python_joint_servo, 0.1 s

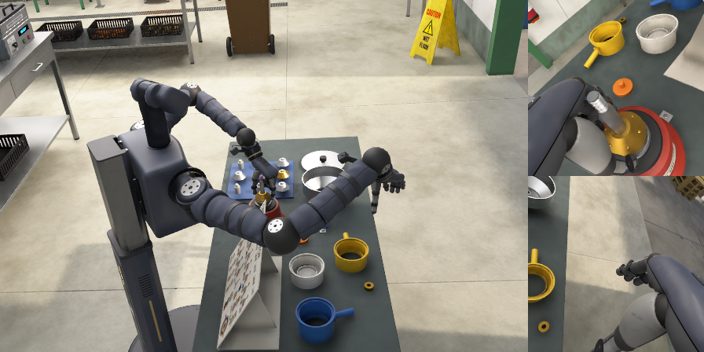R joints 109 75 -86 78 107 -79 -25, 537 -480 364, 0 1 -100, 87 50 0, 96, tips 15 -12 123, 21 106 124, 4 106 125, -13 107 122, -28 104 102. L joints 94 43 -112 118 90 -32 15, 408 31 133, -24 -13 -96, -48 87 0, 40, tips 15 -9 125, 15 -83 126, 6 -44 69, -10 -41 61, -21 -40 55. Torso joints 633. Base. Camera -336 -1480 1336, 37 74 -55, 87 -49 -7
right.servo_j([1.901, 1.312, -1.505, 1.353, 1.861, -1.386, -0.444])
right.gripper.move(0.096)
right.move_thumb(0.015, -0.012, 0.123)
right.move_index(0.021, 0.106, 0.124)
right.move_middle(0.004, 0.106, 0.125)
right.move_ring(-0.013, 0.107, 0.122)
right.move_little(-0.028, 0.104, 0.102)
left.servo_j([1.637, 0.746, -1.947, 2.055, 1.576, -0.566, 0.270])
left.gripper.move(0.040)
left.move_thumb(0.015, -0.009, 0.125)
left.move_index(0.015, -0.083, 0.126)
left.move_middle(0.006, -0.044, 0.069)
left.move_ring(-0.010, -0.041, 0.061)
left.move_little(-0.021, -0.040, 0.055)
torso.move(0.633)
base.move(0.000, 0.000, 0.000)

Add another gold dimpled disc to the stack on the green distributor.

right.servo_j([1.905, 1.309, -1.504, 1.351, 1.860, -1.391, -0.442])
left.servo_j([1.655, 0.790, -1.903, 2.000, 1.746, -0.628, 0.090])
left.gripper.move(0.047)
left.move_thumb(0.015, -0.004, 0.125)
left.move_index(0.015, -0.089, 0.126)
torso.move(0.631)
